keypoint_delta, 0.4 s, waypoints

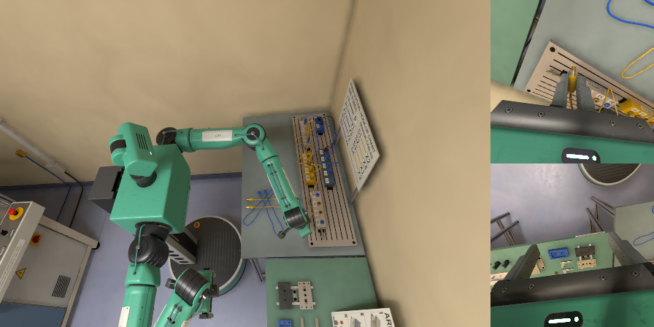R -229 926 96, 0 100 0, 0 0 100, 110. L 131 1149 387, 24 96 11, -40 -1 92, 14. Base. Camera 1298, -10 83 55, 99 12 0

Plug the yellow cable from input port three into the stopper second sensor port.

R500500500 L503509520580470488561470510 B500500500
